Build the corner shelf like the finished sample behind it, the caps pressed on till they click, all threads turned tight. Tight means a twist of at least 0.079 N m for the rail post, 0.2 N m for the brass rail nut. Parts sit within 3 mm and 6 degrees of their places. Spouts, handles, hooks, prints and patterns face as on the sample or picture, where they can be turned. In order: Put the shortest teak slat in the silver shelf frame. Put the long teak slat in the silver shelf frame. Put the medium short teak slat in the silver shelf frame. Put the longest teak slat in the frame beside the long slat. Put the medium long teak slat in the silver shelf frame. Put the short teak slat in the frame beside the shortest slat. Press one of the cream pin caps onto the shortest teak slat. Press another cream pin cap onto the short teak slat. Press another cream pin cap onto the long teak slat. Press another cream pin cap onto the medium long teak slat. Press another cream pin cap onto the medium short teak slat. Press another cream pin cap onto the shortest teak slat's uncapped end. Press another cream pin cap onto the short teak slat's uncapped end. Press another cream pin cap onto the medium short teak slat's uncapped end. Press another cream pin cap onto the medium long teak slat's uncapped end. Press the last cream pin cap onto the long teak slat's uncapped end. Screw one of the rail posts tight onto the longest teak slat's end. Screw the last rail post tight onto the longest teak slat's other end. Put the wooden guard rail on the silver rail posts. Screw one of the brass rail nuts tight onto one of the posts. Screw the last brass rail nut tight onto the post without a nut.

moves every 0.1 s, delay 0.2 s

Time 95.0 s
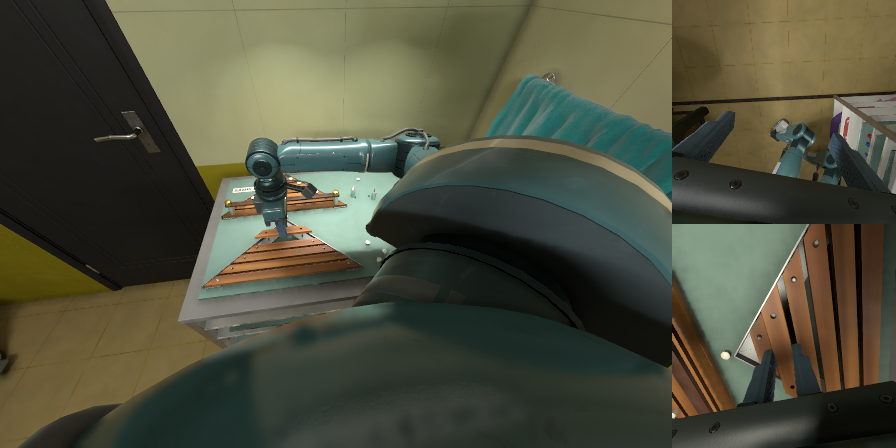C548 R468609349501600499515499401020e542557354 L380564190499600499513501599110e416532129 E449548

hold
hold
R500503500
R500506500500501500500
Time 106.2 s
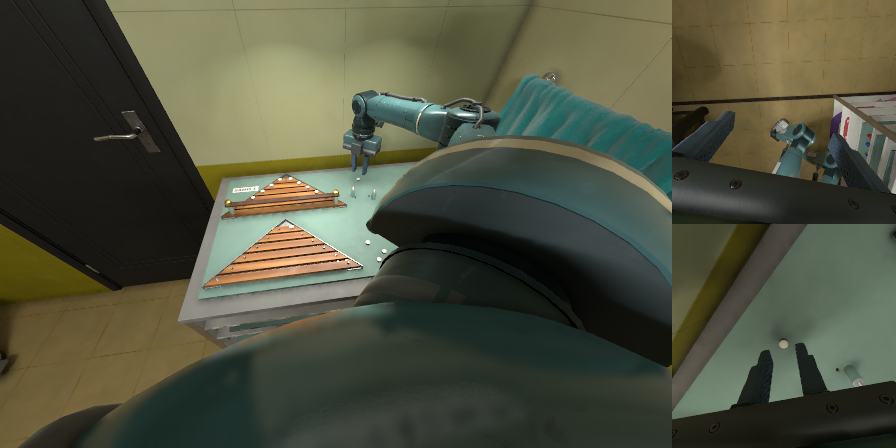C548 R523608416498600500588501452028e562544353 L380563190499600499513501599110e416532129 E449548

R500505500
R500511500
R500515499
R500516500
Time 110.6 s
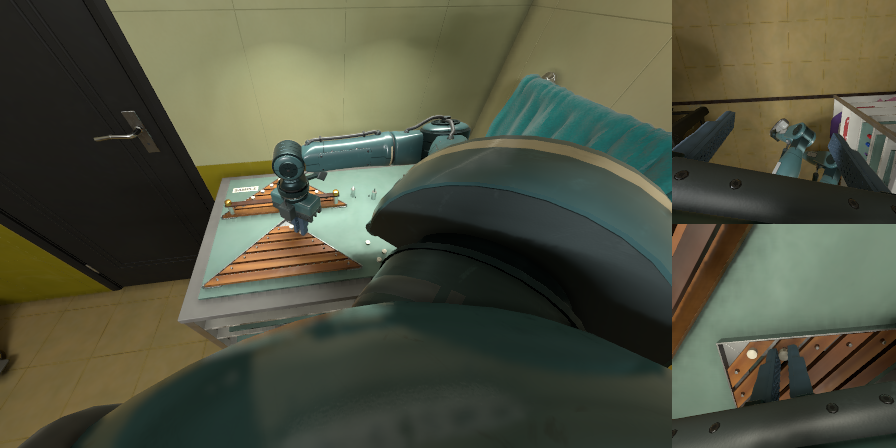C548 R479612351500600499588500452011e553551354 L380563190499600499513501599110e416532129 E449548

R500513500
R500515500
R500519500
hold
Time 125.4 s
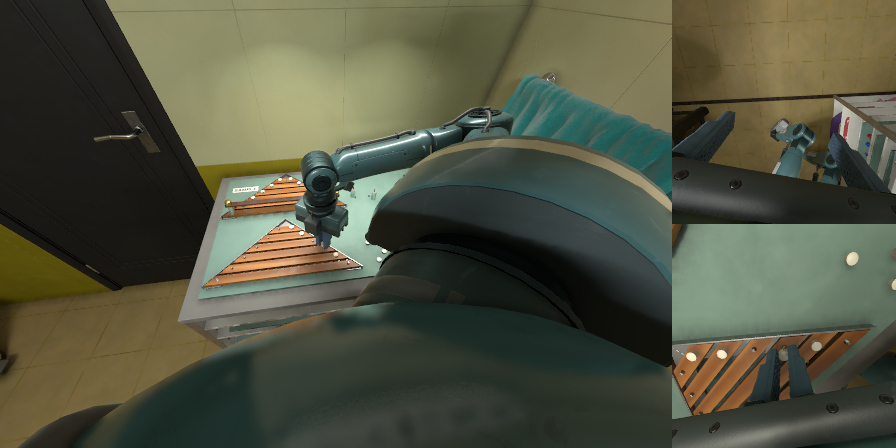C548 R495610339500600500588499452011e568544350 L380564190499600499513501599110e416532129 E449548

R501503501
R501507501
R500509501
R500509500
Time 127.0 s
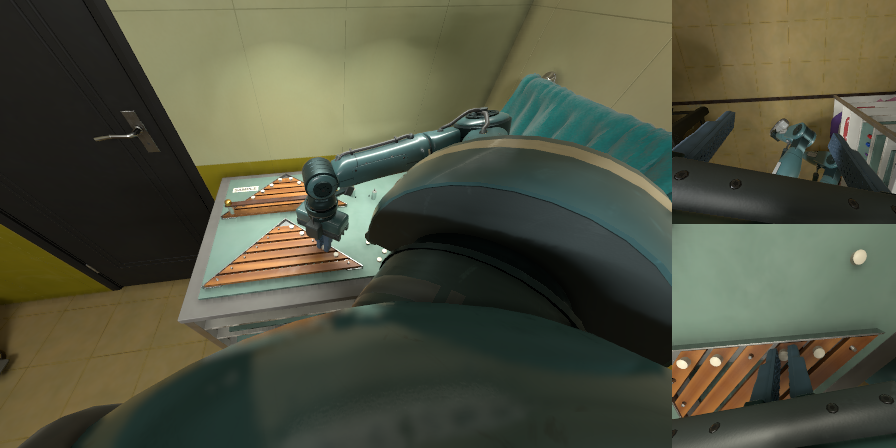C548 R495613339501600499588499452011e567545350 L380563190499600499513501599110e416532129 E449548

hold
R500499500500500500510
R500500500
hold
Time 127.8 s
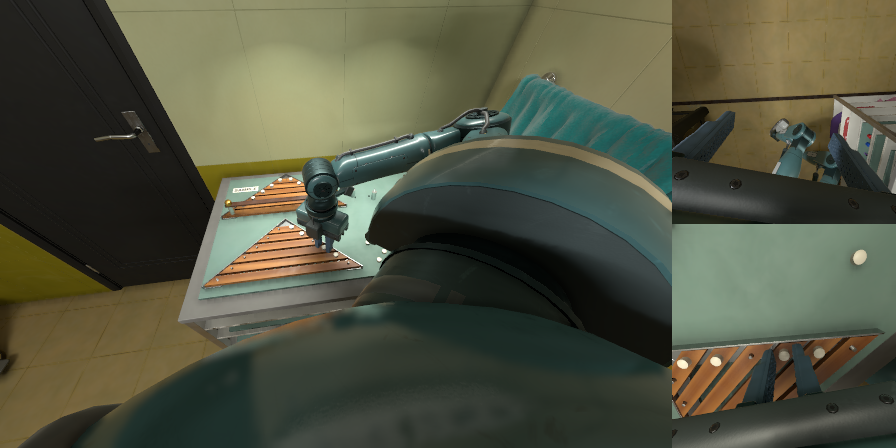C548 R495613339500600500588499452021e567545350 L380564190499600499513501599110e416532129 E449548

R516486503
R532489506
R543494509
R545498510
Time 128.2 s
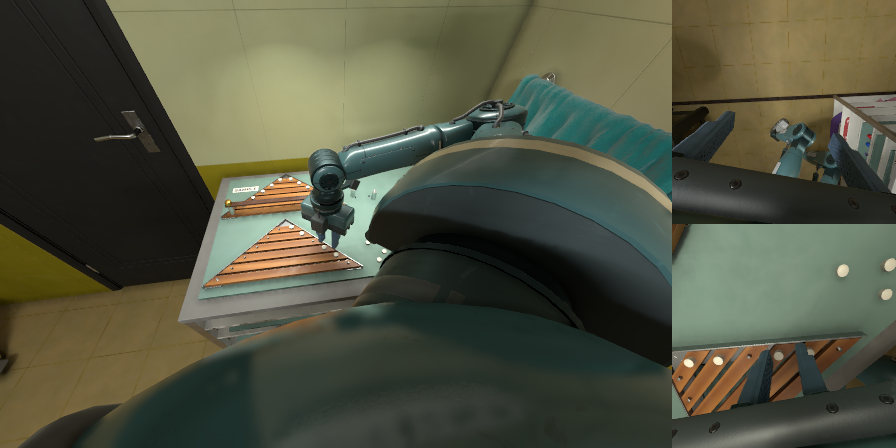C548 R502608340500600500587500451028e575538347 L380564190499600499513501599110e416532129 E449548

R542500509
R537501508
R525503505e514483484
R514504503e506495492
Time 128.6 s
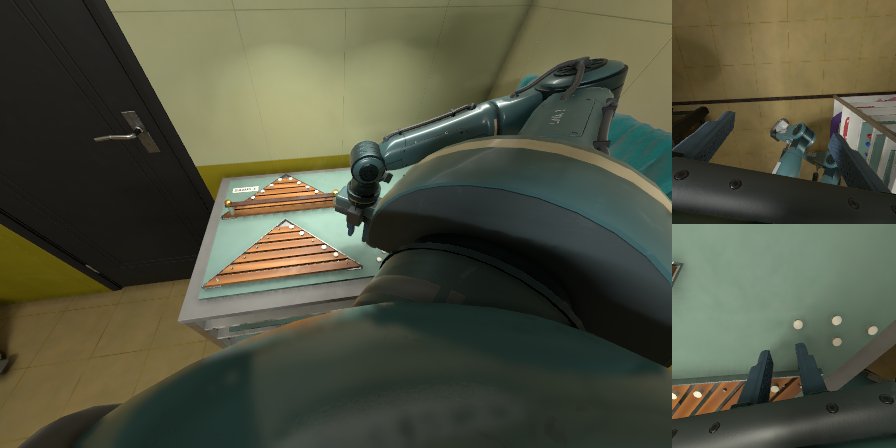C548 R521608344499600499587500451028e588522336 L380564190499600499513501599110e416532129 E449548

R506503502
hold
hold
hold
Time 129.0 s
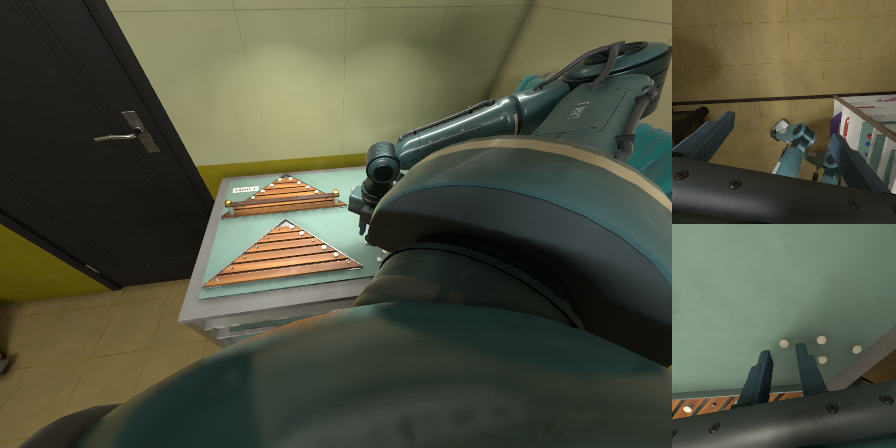C548 R524609345500600499587500451028e590520333 L380564190499600499513501599110e416532129 E449548

R500505500
R500511500
R500515500
R500516499
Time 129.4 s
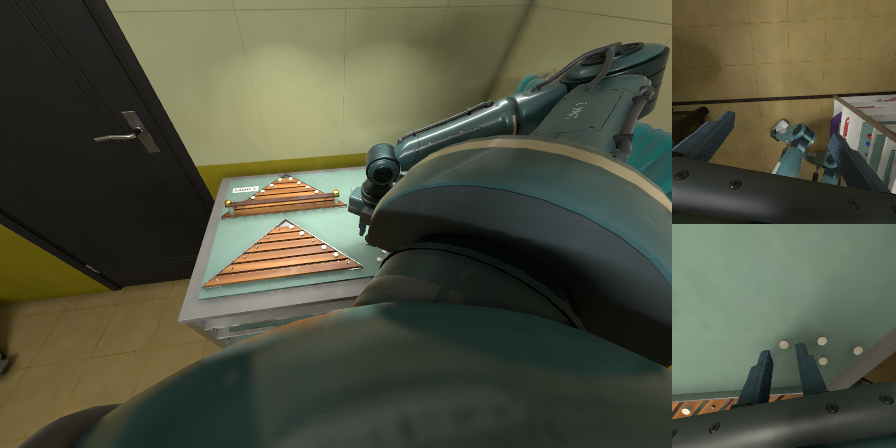C548 R524611345500600499587500451028e589521334 L380564190499600499513501599110e416532129 E449548

R499512500
R500508500
hold
R500501500
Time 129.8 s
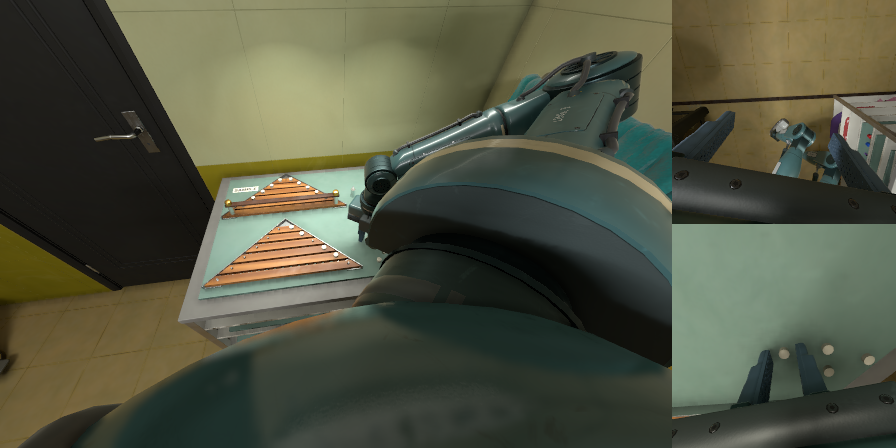C548 R524616345500600499587500451028e587523336 L380564190499600499513501599110e416532129 E449548

hold
R500500500500500500472
hold
hold
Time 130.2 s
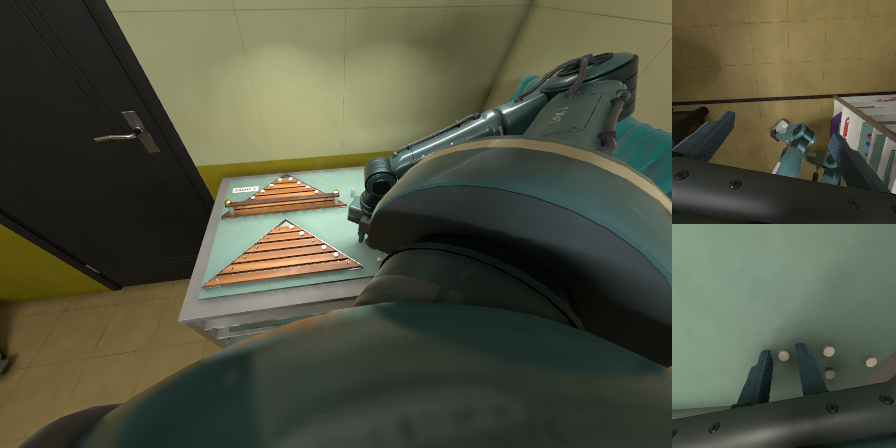C548 R524617345500600499587500451026e587523337 L380564190499600499513501599110e416532129 E449548

hold
hold
hold
hold
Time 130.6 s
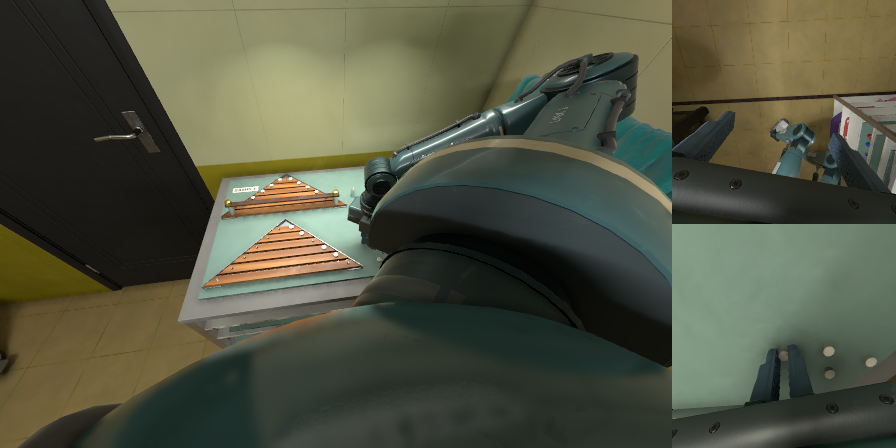C548 R524617345500600499587500451011e587523337 L380564190499600499513501599110e416532129 E449548

hold
R500493500
R498485500
R488479500
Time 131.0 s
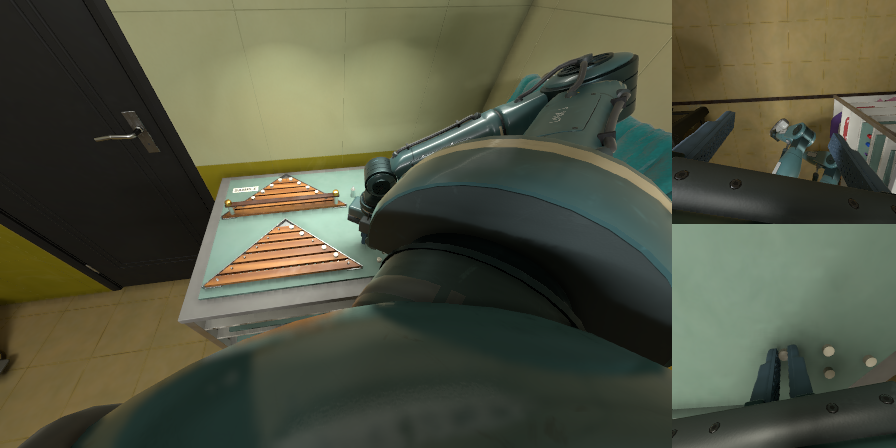C548 R524616345500600499587500451011e588523336 L380564190499600499513501599110e416532129 E449548

R476477500
R463484499
R455494499
R451499500
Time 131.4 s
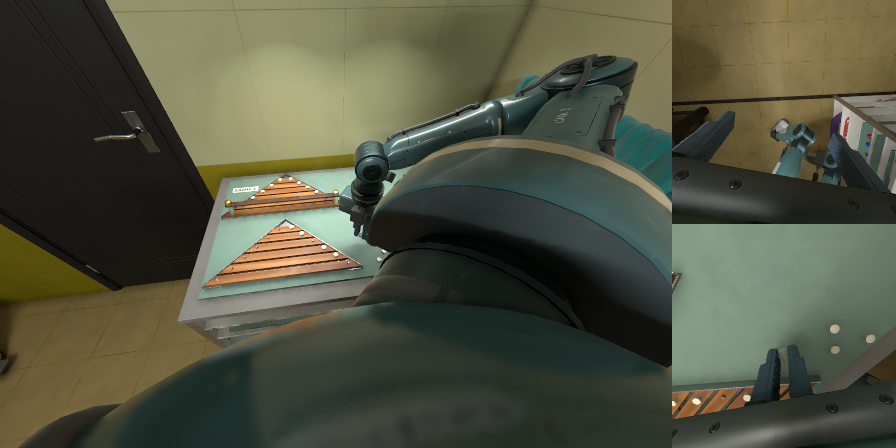C548 R514607345500600499587500451011e584527340 L380564190499600499513501599110e416532129 E449548

R452500500
R457502500
R464504499
R476507499
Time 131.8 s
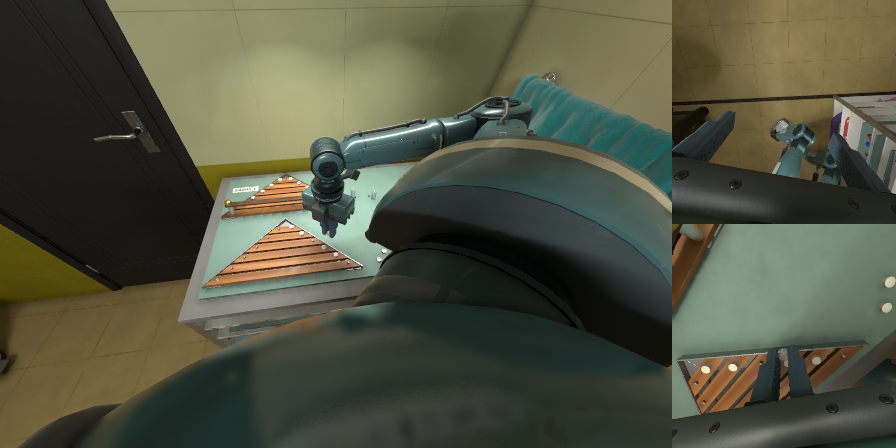C548 R494607345501600499588499452011e568544350 L380564190499600499513501599110e416532129 E449548

R488508500
R497506500
hold
R500500500
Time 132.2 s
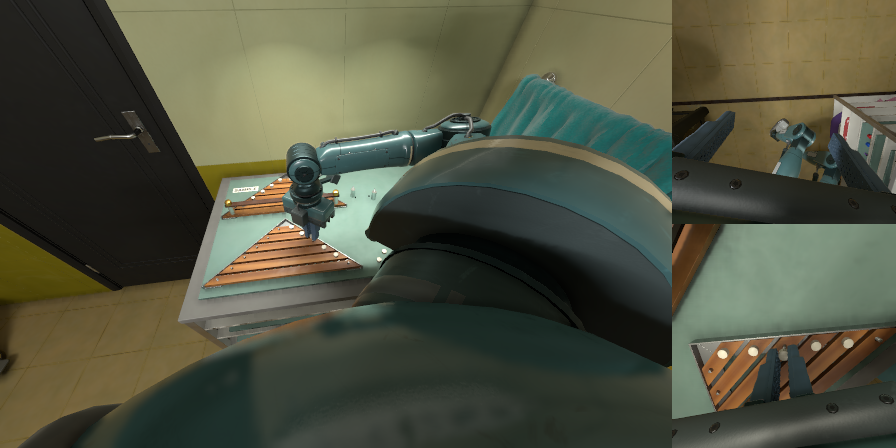C548 R487610345500600499588499452011e561549352 L380564190499600499513501599110e416532129 E449548

hold
hold
hold
R500503500
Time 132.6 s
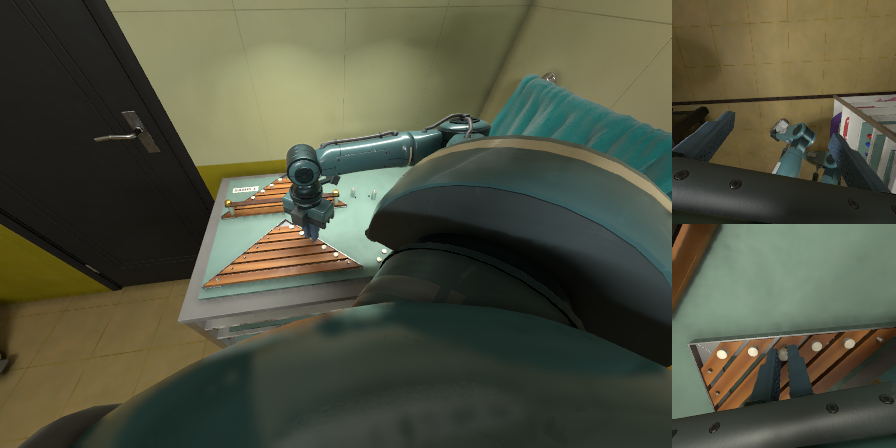C548 R487610345500600499588499452011e561549352 L380564190499600499513501599110e416532129 E449548

R501507500
R501509500
R500508500
R500510500
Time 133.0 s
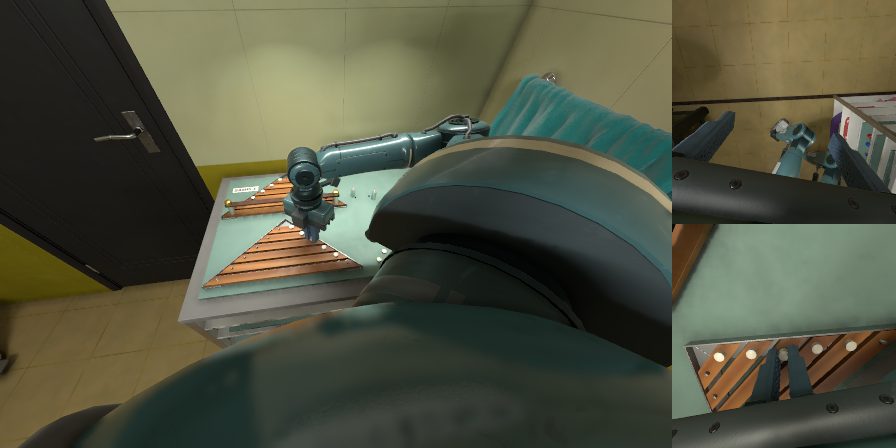C548 R487612345500600499588499452011e561549352 L380564190499600499513501599110e416532129 E449548

R500511500
R500515500
R500518500
hold
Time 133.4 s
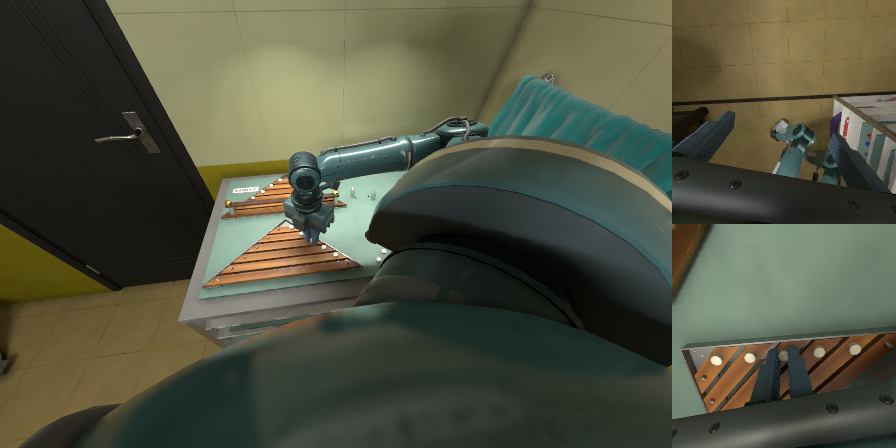C548 R487613345500600500588500452011e560550352 L380564190499600500513500599110e416532130 E449548

hold
R500518500
hold
R500516500
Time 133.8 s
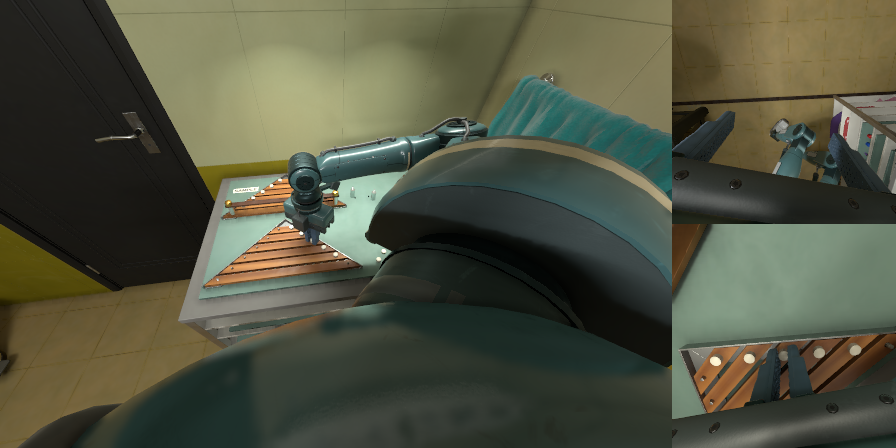C548 R487614346500600500588500452011e560550352 L380564190499600500513500599110e416532130 E449548

R500508500
R500499500e499496501
R500498500
hold
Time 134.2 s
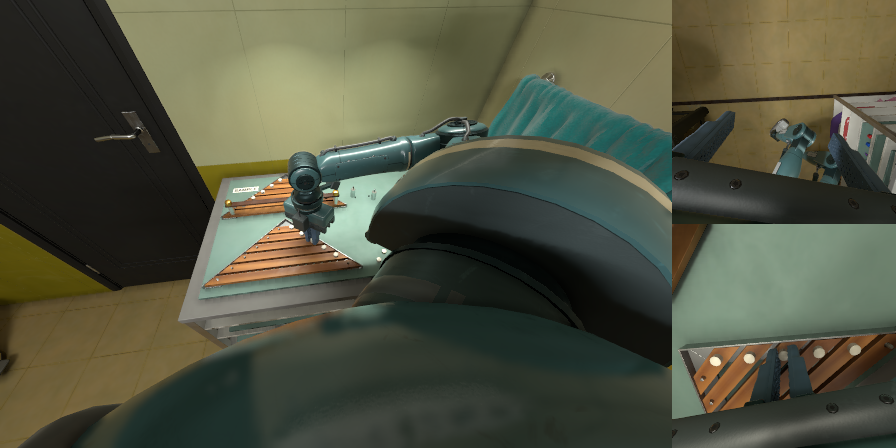C548 R487613345501600499588499452011e560550352 L380564191499600499513501599110e416532129 E449548

R499497500
hold
R500498500500500500510
hold
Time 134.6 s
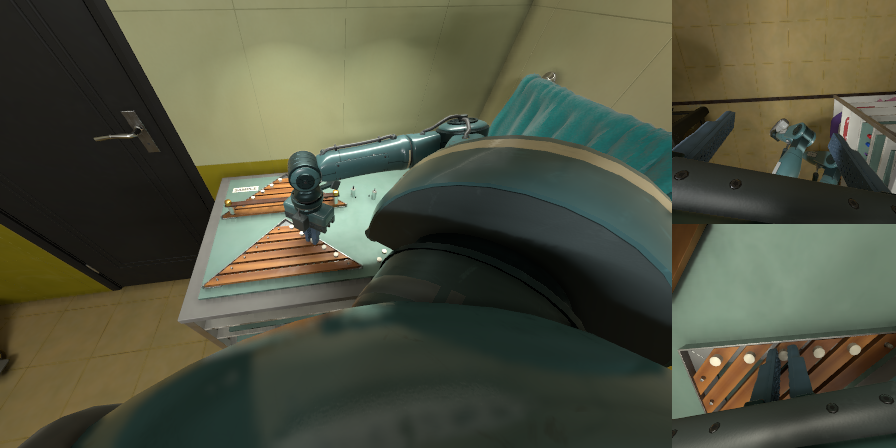C548 R487613345501600499588499452011e561549352 L380563190499600499513501599110e416532129 E449548

R500500500
hold
hold
hold
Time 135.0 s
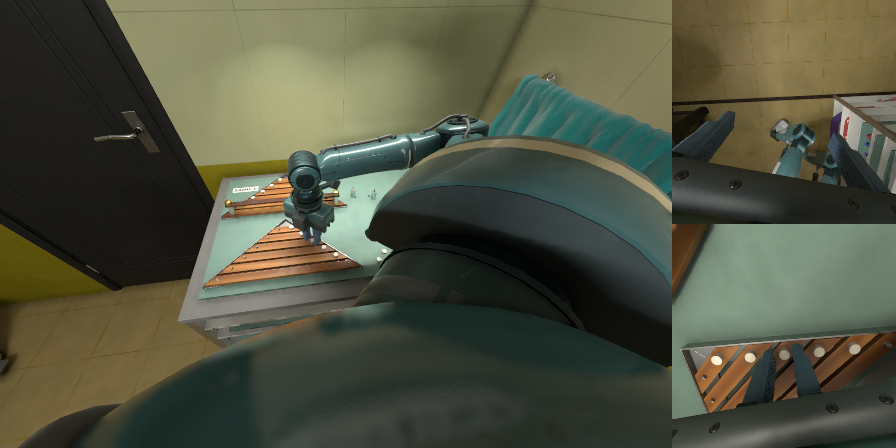C548 R487613345500600499588499452021e561549352 L380563190499600499513501599110e416532129 E449548

R500492500
R500484500
R500483500
R500486500
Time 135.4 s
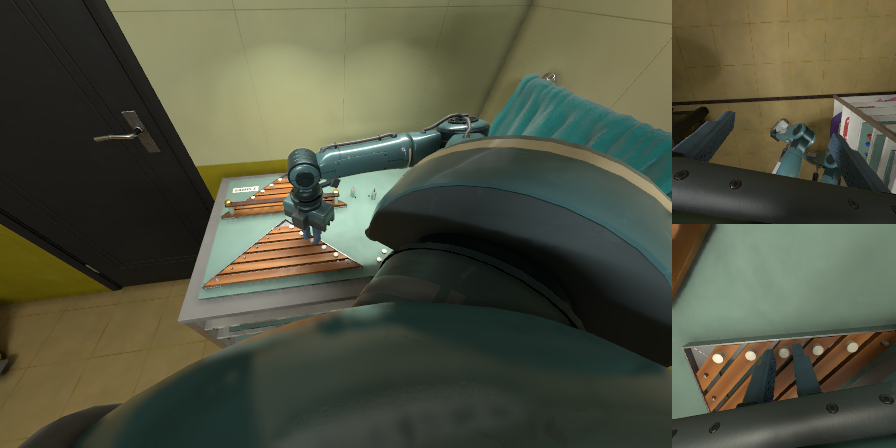C548 R487610345501600499588499452021e561548352 L380563190499600499513501599110e416532129 E449548

R500492500
hold
hold
hold
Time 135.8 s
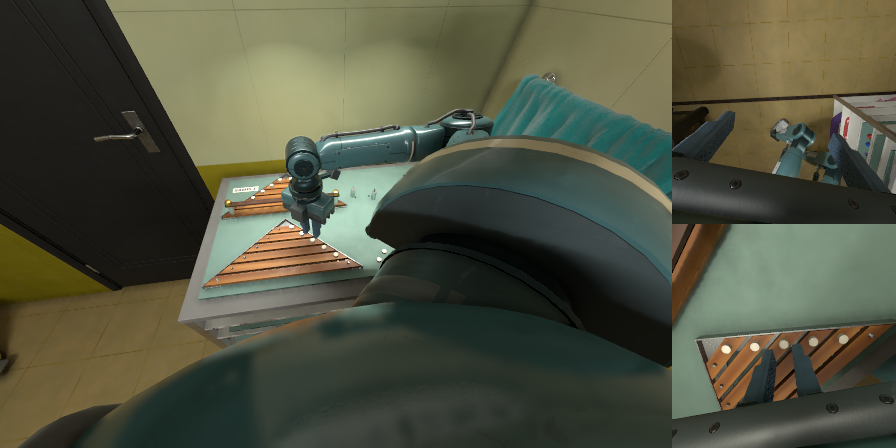C548 R487606345500600499588499452021e561547352 L380564190499600499513501599110e416532129 E449548

B500502495
B500509481
B501517464
B502521455
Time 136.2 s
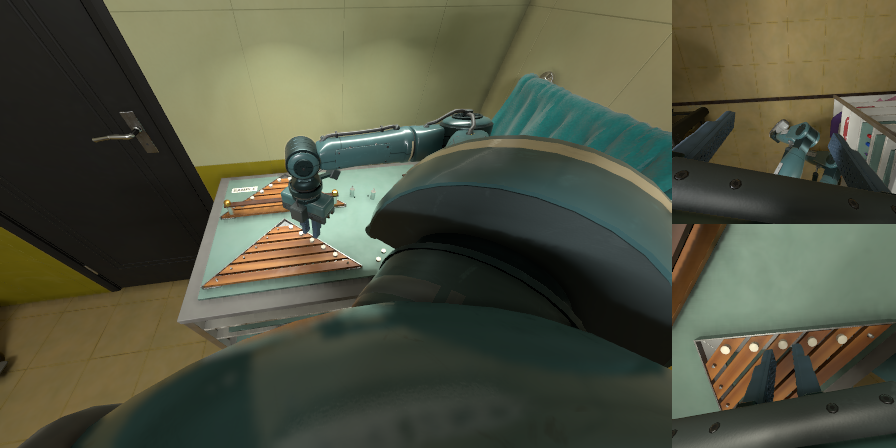C548 R489606344500600499587499450021e562547350 L379563192499600499515501599110e414532130 E449548

B501520457
B501515469
B500506487
hold
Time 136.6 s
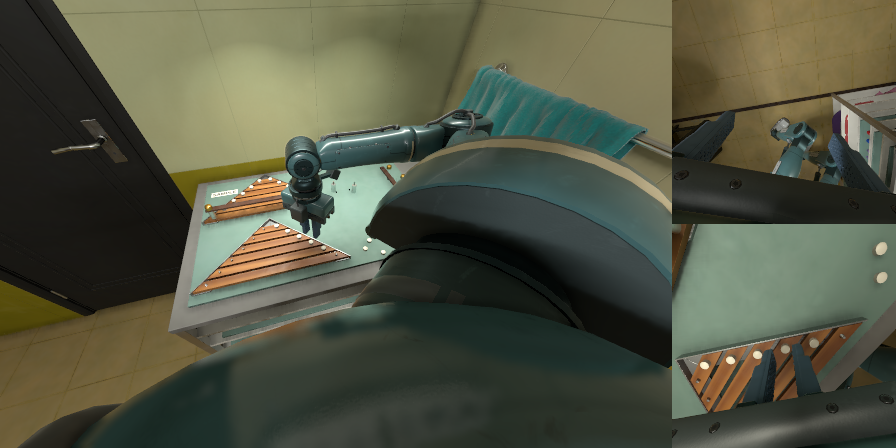C548 R488614336500600499586499450021e562555342 L377571184499600499515501599110e412540122 E449548

hold
hold
hold
hold
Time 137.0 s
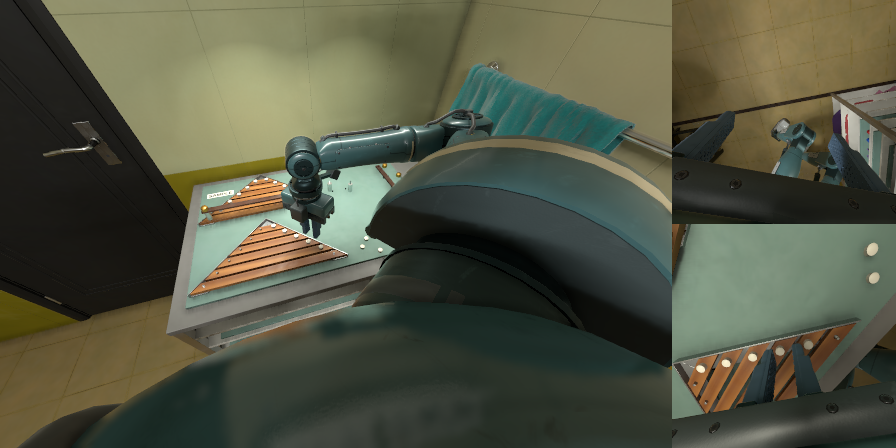C548 R485612343500600499587499451021e559553350 L376569190499600499514501599110e412537128 E449548

R501500500
R507501500
R515502501500500500508
R528504502
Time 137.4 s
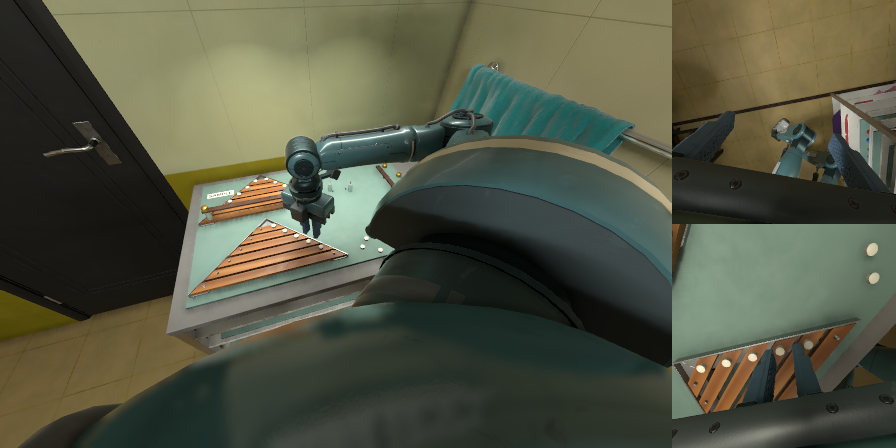C548 R486612343501600499587499451021e560552349 L376569190499600499514501599110e412537128 E449548

R540505502
R547504502
R549504502500501500500
R549503502
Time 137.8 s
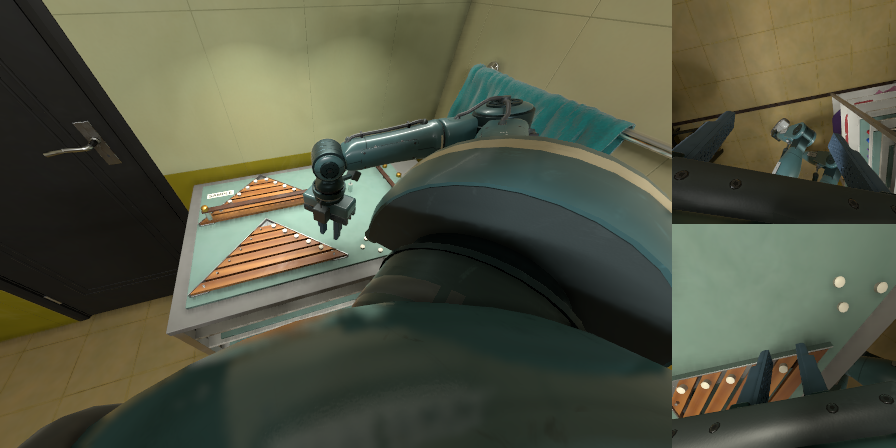C548 R502614344500600499587500450029e575542343 L376569190499600499514501599110e412537128 E449548

R549501502
R550500502
R550500503e521465467
R549500503500501500500e517470467
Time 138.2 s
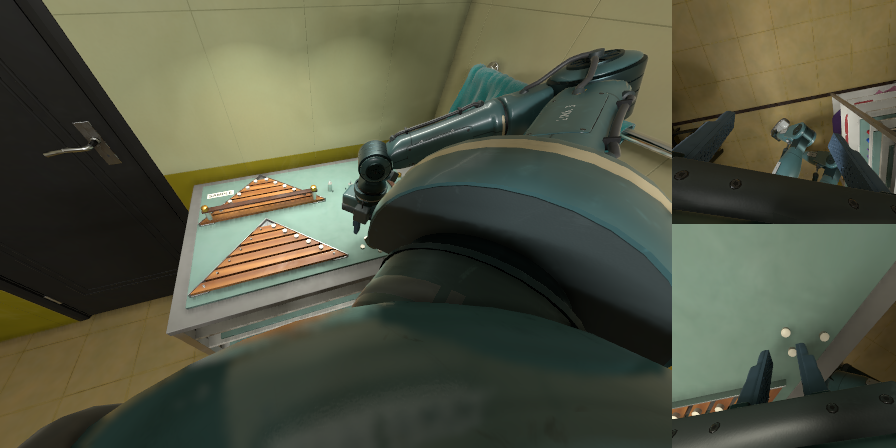C548 R524614344500600500586500449029e588523330 L376569190499600499514501599110e412537128 E449548

R549500503e513472468
R550500502500501499500e509475470
R549500502e507479472
R544500502e506484476
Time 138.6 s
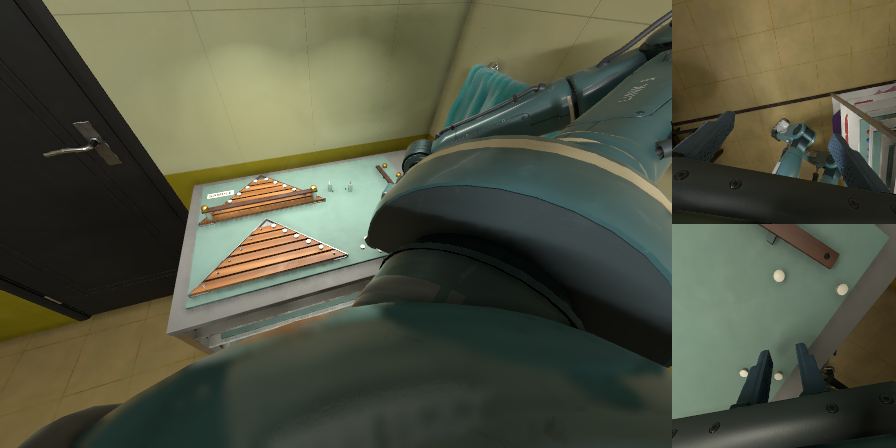C548 R546615345499600500585501448029e594511315 L376569190499600499514501599110e412538128 E449548

R538500502e505489481
R527500502
R516500501
R507500500
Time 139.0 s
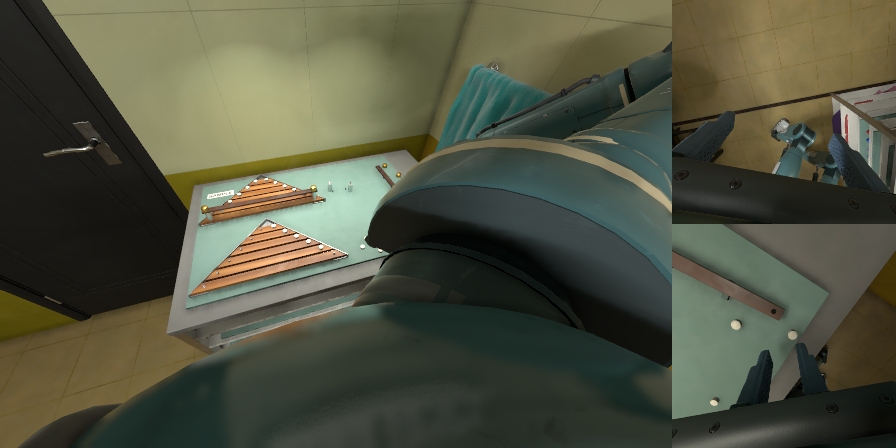C548 R563615345499600500585501447029e596505307 L376569190499600500514501599110e412537128 E449548

hold
hold
R500505500
R500511500
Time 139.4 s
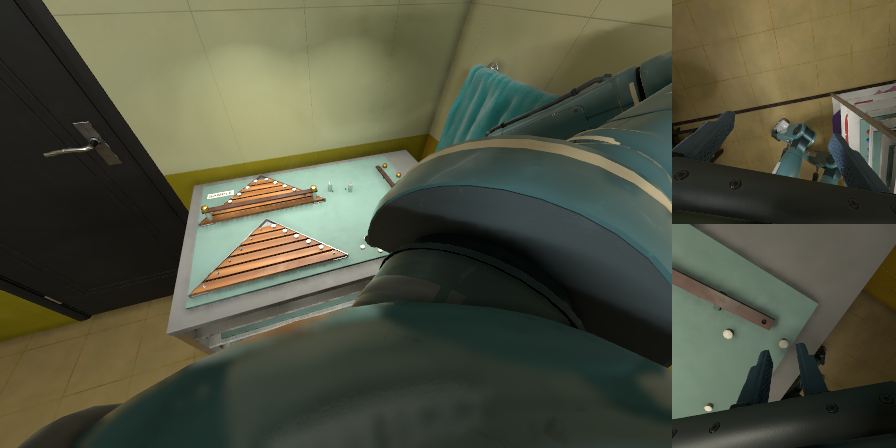C548 R564615345499600500585501447029e596505306 L376570190499600499514501599110e412537128 E449548

R499515501
R499516500
R500513500
R500508500
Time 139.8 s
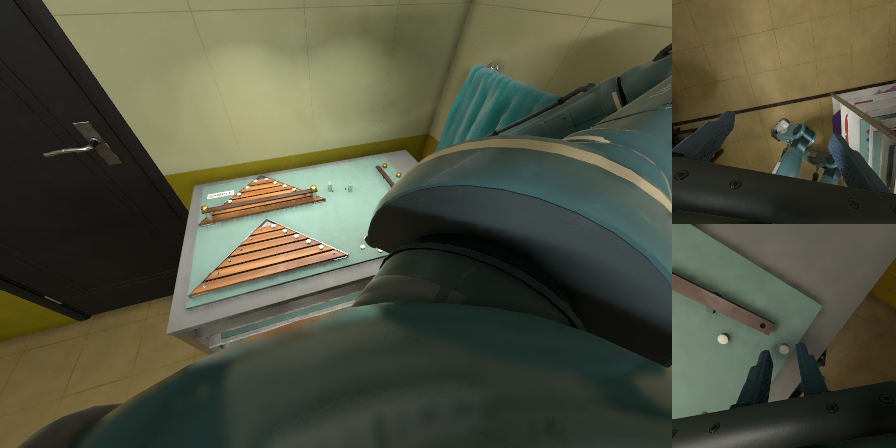C548 R564621346499600500585501447029e596508310 L376570190499600499514501599110e412537128 E449548

R500503500
hold
hold
R500500500500500500471
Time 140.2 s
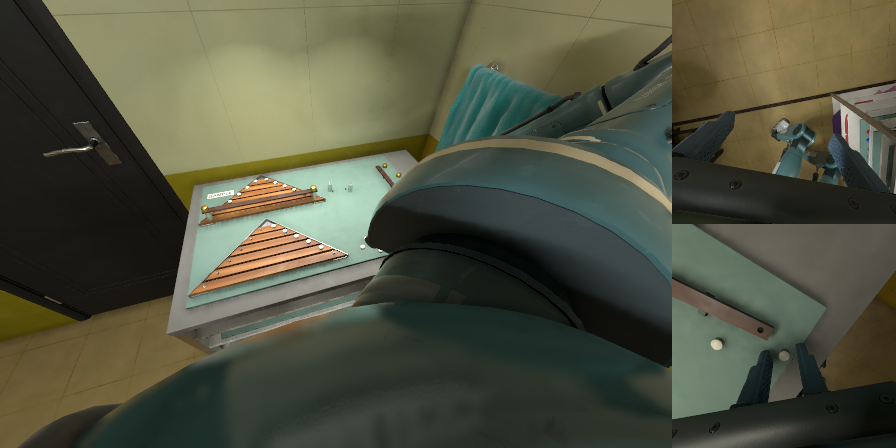C548 R564623346499600500585500447029e595509312 L376570190499600499514501599110e412537128 E449548

hold
hold
hold
hold
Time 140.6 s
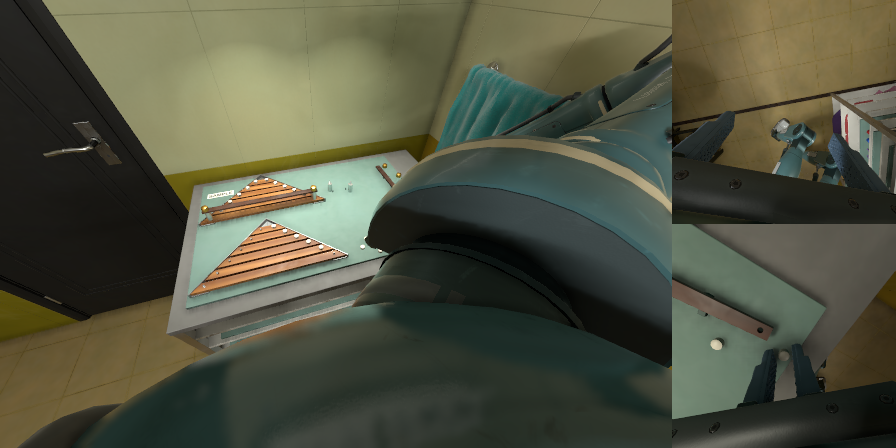C548 R564623346499600500585500447012e595509312 L376570190499600499514501599110e412537128 E449548

hold
hold
hold
R500492500
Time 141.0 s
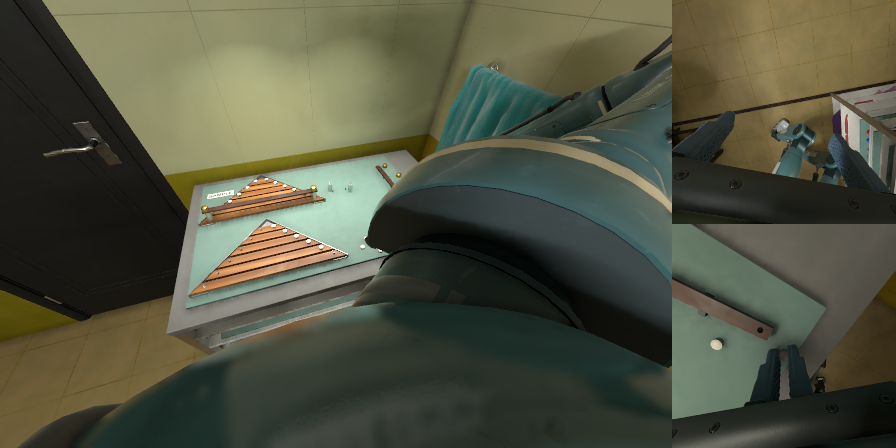C548 R564623346499600500585500447011e595509312 L376570190499600499514501599110e412537128 E449548

R497483500
R484477501
R468477502
R455486502
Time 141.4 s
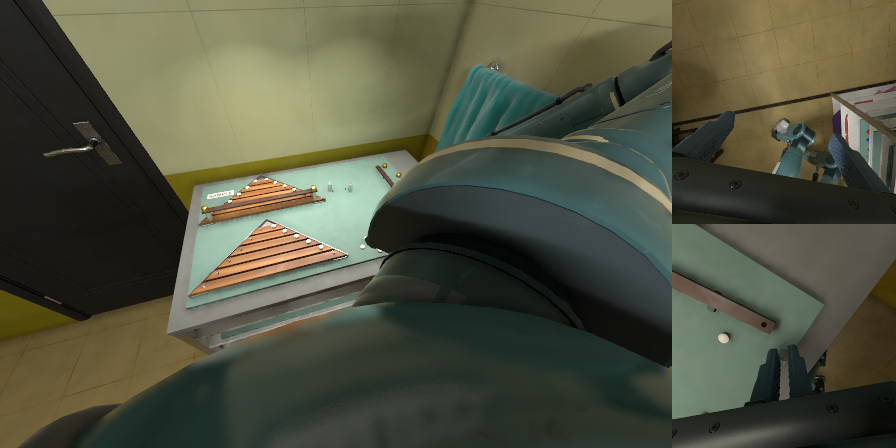C548 R561616346499600500585501447011e595506309 L376569190499600499514501599110e412537128 E449548

R449495502
R446500503
R445501503
R446501503
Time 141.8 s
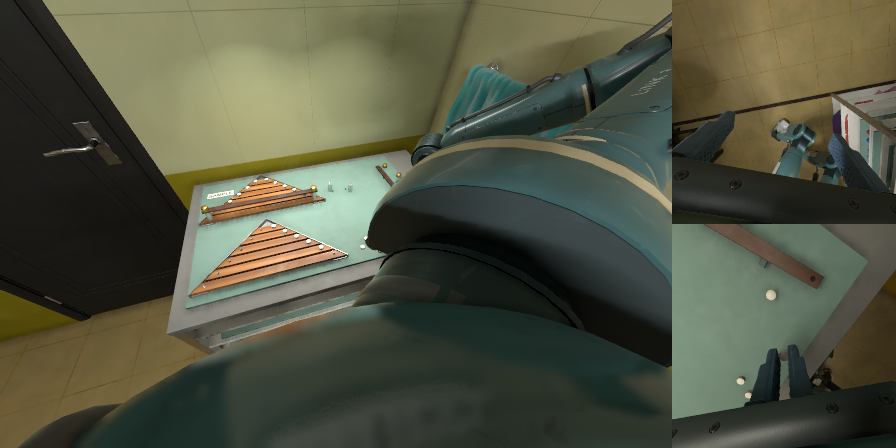C548 R540612347500600500585500448011e592513320 L376569190499600499514501599110e412537128 E449548

R446500503
R446500503
R446500503
R446500503
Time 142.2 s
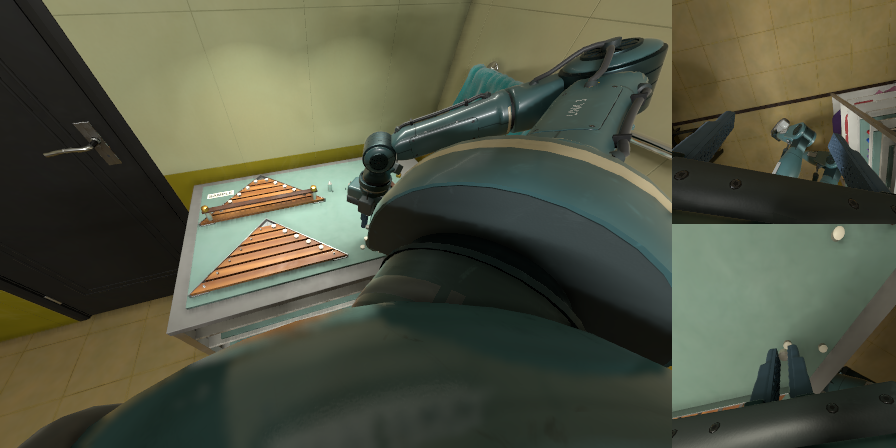C548 R516612349501600499585499448011e583530336 L376569190499600499514501599110e412537128 E449548

R446500503
R446501503
R446501503e450533518
R445500502e448527514
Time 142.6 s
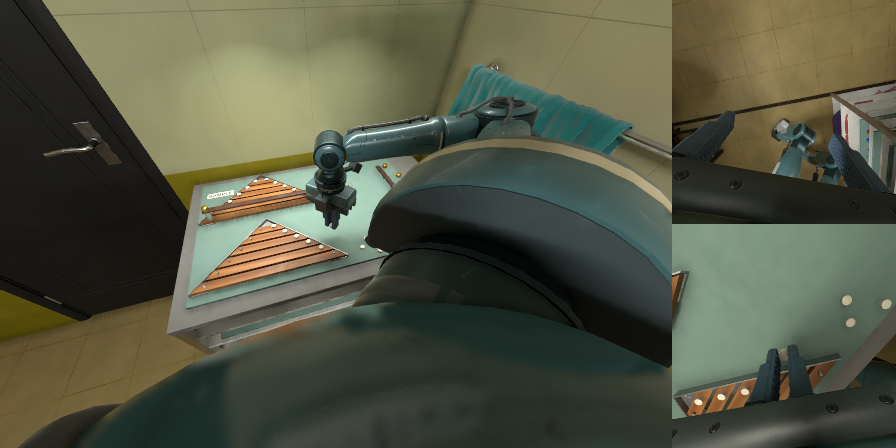C548 R492612351501600499586499449011e566551347 L376569190499600499514501599110e412537128 E449548

R445499503
R446501502
R447501503
R450501503
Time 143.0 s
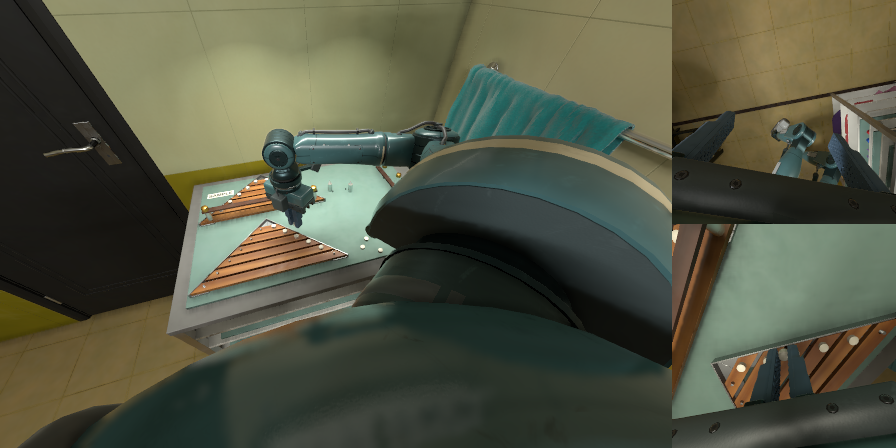C548 R468612353501600499586499449011e542561352 L376569190499600499514501599110e412537128 E449548

R457503502
R472507501
R486509500
R495506501
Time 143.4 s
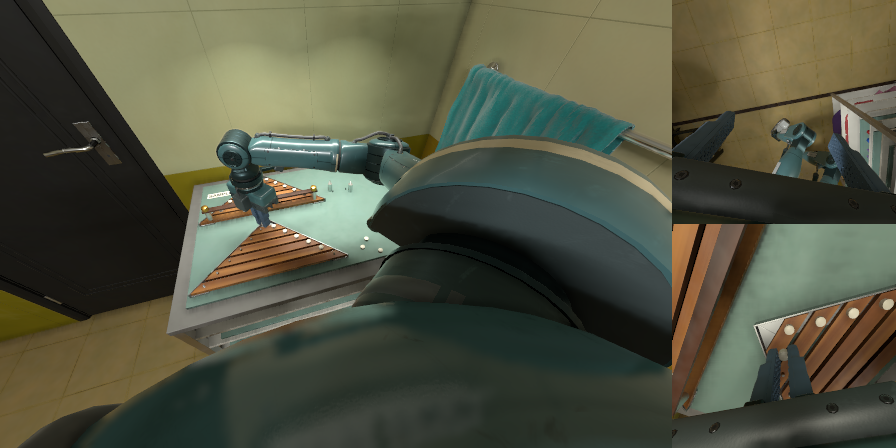C548 R449614354501600500586499449011e523565351 L376570190499600499514501599110e412537128 E449548

hold
hold
R500503499
R500507499
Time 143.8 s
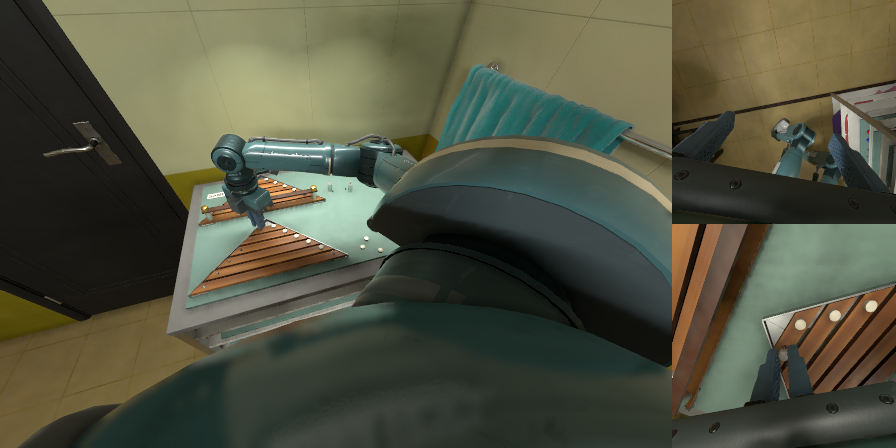C548 R448615354501600500586499449011e522566351 L376569190499600499514501599110e412537128 E449548

R500509500
R500509500
R500511500
R500514500
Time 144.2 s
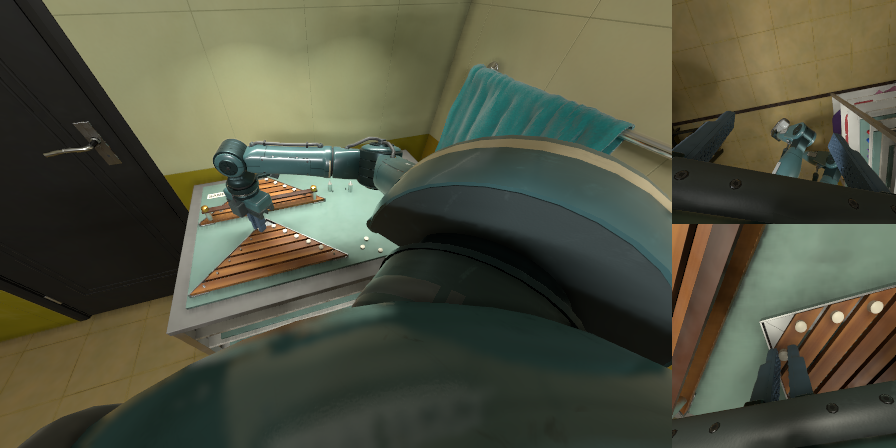C548 R448618354501600500586499449011e522567350 L376569190499600499514501599110e412537128 E449548

R500518500
R500523500
hold
R501523500
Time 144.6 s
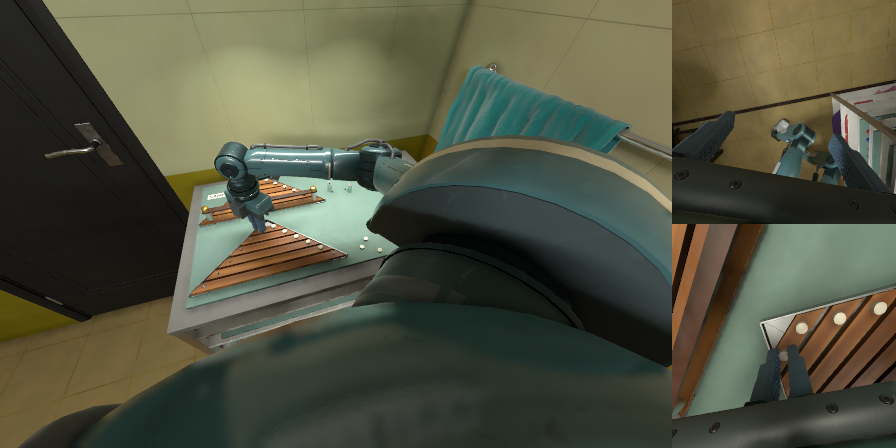C548 R446620354500600500586500450011e520569350 L376571188499600500513500599110e412539127 E449548

hold
hold
R500510500
R500500500
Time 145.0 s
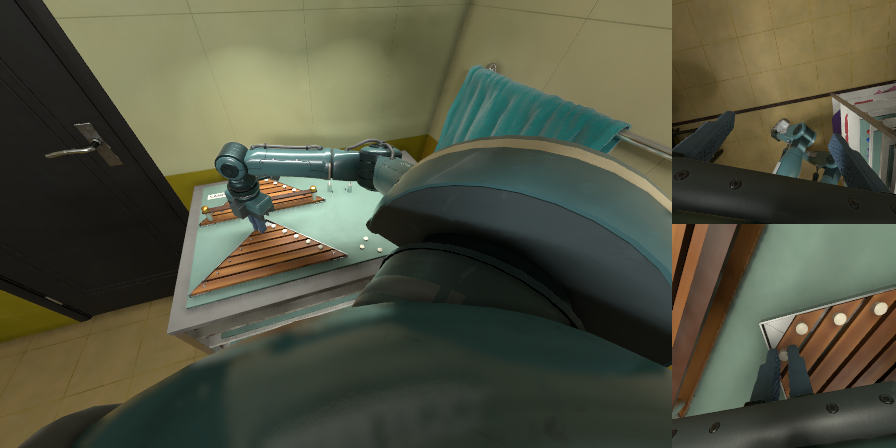C548 R446620354500600500586500450011e520569350 L376571188499600500513500599110e412539127 E449548

R500498499
hold
hold
hold
